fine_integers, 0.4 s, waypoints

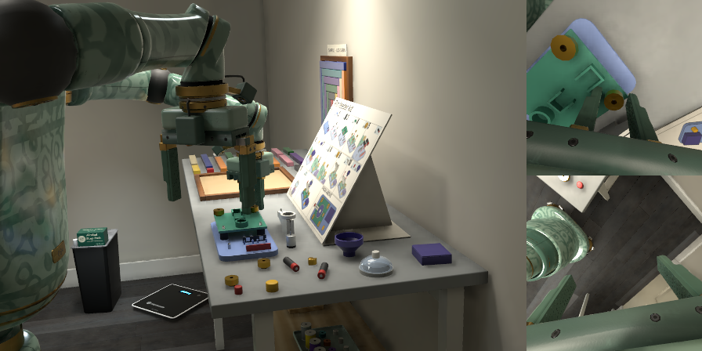R 444 -173 216, 0 0 -100, 89 -46 0, 110. L 483 337 50, 0 0 -100, 67 74 0, 34. Base. Camera 533 -935 414, -2 97 -22, 100 0 -5
44440,-17270,21604,26773,16385,-63,11000,48318,33701,5023,-11266,-29296,21,3370,0,0,0

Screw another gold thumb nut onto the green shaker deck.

44445,-17278,21620,26770,16383,-59,11000,48333,33624,5929,-11164,-29330,22,2868,2,0,0
